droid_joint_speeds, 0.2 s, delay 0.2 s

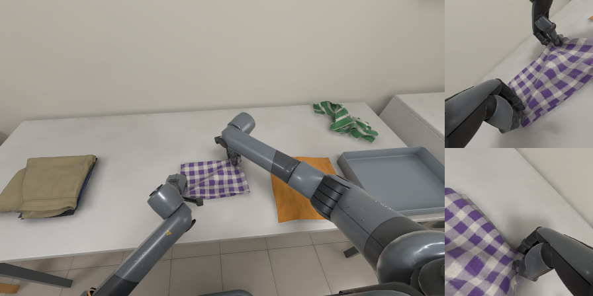R joints 42 23 -47 68 38 -73 35, 623 -115 828, -40 -4 -92, 91 9 -40, 0, tips 18 41 122, 24 57 125, 6 58 124, -13 51 121. L joints 1 22 -43 107 -14 -64 51, 495 96 829, 7 2 -100, -100 3 -7, 0, tips 18 -44 121, 25 -58 124, 6 -56 123, -13 -53 121. Torso joints 736. Base. Head -7 49. Camera 128 -9 1488, 66 -8 -75, -12 -99 0

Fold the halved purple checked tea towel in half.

[0.00, 0.00, 0.00, 0.00, 0.00, 0.00, 0.00, 1.00, 0.000, 0.000, 0.000, 0.000, 0.000, 0.000, 0.000, 0.000, 0.000, 0.000, 0.000, 0.000, -0.03, 0.01, -0.01, 0.04, -0.02, -0.01, 0.00, 1.00, -0.005, 0.028, 0.015, 0.000, -0.016, 0.010, 0.000, -0.008, 0.005, 0.001, -0.005, 0.000, 0.000, 0.000, 0.000, 0.00, 0.00, 0.00]
